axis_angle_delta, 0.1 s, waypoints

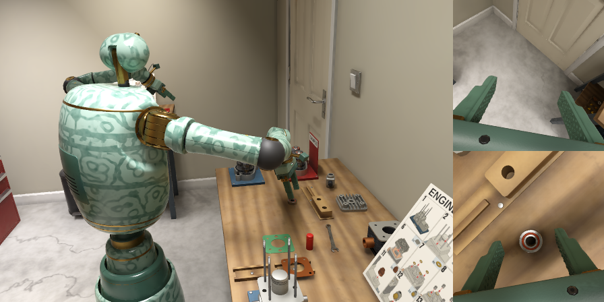R 512 -368 52, 12 -25 -96, -91 -41 0, 65. L 483 413 306, 70 -3 -72, -4 -100 -1, 79. Base. Camera -406 -1128 691, 58 72 -37, 76 -64 -6

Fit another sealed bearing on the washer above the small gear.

right position: 0.1 0.1 -1.1; rotation: 0.15 0.37 -0.92 0.2; gripper: 4.8
left position: 0.0 0.0 0.0; rotation: -0.89 -0.13 -0.44 0.6
base: 0.0 0.0 0.0
